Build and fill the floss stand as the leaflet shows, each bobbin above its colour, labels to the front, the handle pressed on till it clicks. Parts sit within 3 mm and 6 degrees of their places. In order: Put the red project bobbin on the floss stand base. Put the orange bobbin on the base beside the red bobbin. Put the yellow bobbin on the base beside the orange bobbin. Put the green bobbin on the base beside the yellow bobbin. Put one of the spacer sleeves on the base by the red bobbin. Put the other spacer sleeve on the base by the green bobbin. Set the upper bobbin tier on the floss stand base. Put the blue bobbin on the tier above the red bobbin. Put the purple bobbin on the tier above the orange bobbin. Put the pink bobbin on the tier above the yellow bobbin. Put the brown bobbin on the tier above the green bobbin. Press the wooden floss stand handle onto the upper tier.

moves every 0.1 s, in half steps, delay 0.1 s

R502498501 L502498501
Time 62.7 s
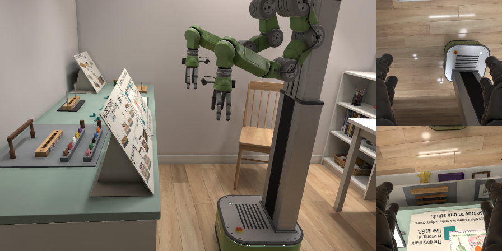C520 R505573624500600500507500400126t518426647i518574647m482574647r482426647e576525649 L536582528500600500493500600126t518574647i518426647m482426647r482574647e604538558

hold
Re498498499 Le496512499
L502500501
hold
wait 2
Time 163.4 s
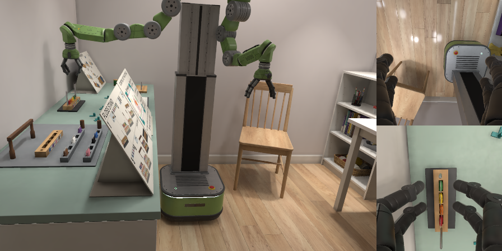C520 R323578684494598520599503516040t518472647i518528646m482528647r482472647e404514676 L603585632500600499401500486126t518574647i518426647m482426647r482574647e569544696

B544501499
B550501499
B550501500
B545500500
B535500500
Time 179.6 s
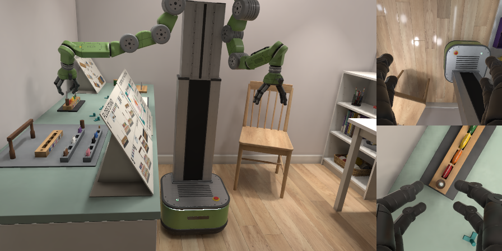C520 R335594633478592532579498562043t518471647i518530647m482529647r482471646e423526634 L607585600500600500401500486126t518574647i518426647m482426647r482574647e573544666

R562498414493522497500
R562504414493524497500
R563510415491524496500
R561512416491524496500
R561516416491522496500
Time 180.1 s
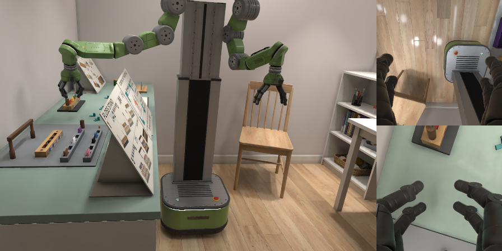C520 R351595610487595529590499544043t518471647i518529647m482529647r482471646e429527626 L608585600500600500401500486126t518574647i518426647m482426647r482574647e573544666

R561518416493522497500
R561520421492522498500
R557524423492520498500
R553524432492518498500
R544520441492516498500
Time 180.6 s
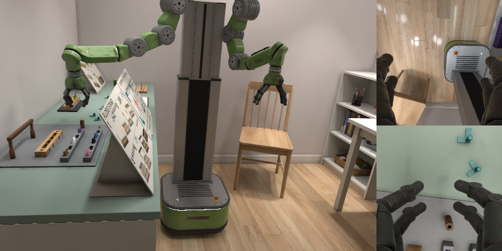C520 R367602588494597525597499526043t518471647i518529647m482529647r482471646e433529618 L608585600500600500401500486126t518574647i518426647m482426647r482574647e573544666

R536520453494514499500
R529518463494510499500
R520516477496506500500
R513512486497504501500
hold
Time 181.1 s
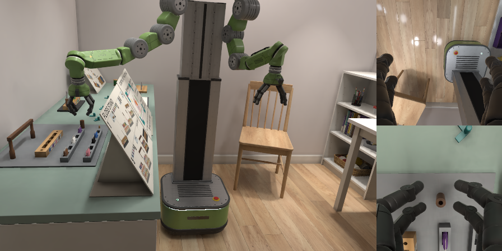C520 R375607577497598521599500516043t518471647i518529647m482529647r482471646e434530614 L607585600500600500401500486126t518574647i518426647m482426647r482574647e573544666

R503500499
hold
hold
R501512503
R501526503498500499500
